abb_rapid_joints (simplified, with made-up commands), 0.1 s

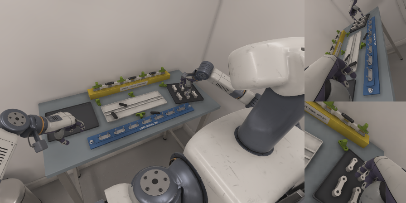R joints 42 51 -36 110 40 -85 46, 576 -301 85, -1 0 -100, 99 -16 -1, 45, tips 15 6 125, 15 87 125, 7 44 74, -10 41 66, -21 39 60. L joints 74 89 -74 107 130 -61 -60, 447 349 160, 8 -17 -98, -37 91 -19, 34, tips 15 -13 124, 15 -80 125, 7 -43 74, -10 -40 66, -22 -41 58. Torso joints 682. Base. Camera -21 321 712, 62 -41 -67, -49 -87 8
T_ROB_R: MoveAbsJ [41.8,51.2,-35.8,109.8,39.7,-85.2,45.8], v10, fine, tool0;
T_ROB_R: g_MoveTo 44.7;
T_ROB_R: Set_thumb [15.4,5.9,124.6];
T_ROB_R: Set_index [15.1,87.1,125.4];
T_ROB_R: Set_middle [6.5,43.9,74.0];
T_ROB_R: Set_ring [-9.9,40.6,65.6];
T_ROB_R: Set_little [-21.3,38.9,59.8];
T_ROB_L: MoveAbsJ [74.0,88.6,-73.7,106.9,129.7,-61.5,-60.3], v10, fine, tool0;
T_ROB_L: g_MoveTo 34.0;
T_ROB_L: Set_thumb [15.1,-12.9,124.5];
T_ROB_L: Set_index [14.6,-80.4,125.3];
T_ROB_L: Set_middle [6.5,-43.4,74.1];
T_ROB_L: Set_ring [-10.3,-40.2,66.1];
T_ROB_L: Set_little [-22.2,-40.5,58.1];
Set_torso [681.5];
Set_base [0.0,0.0,0.0];

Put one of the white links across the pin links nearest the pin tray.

T_ROB_R: MoveAbsJ [41.1,48.7,-37.4,106.7,36.4,-83.2,46.5], v200, fine, tool0;
T_ROB_R: Set_thumb [15.3,5.9,124.5];
T_ROB_R: Set_index [15.2,86.9,125.6];
T_ROB_R: Set_middle [6.6,43.9,73.9];
T_ROB_R: Set_ring [-10.0,40.7,65.5];
T_ROB_R: Set_little [-21.1,38.9,59.7];
T_ROB_L: MoveAbsJ [74.1,95.4,-72.7,106.4,135.3,-61.6,-62.3], v300, fine, tool0;
T_ROB_L: g_MoveTo 34.5;
T_ROB_L: Set_thumb [14.4,-12.3,124.5];
T_ROB_L: Set_index [14.6,-80.6,125.3];
T_ROB_L: Set_middle [6.5,-43.4,74.2];
T_ROB_L: Set_ring [-10.3,-40.2,66.3];
T_ROB_L: Set_little [-21.2,-39.5,58.9];
Set_base [0.0,0.1,0.0];
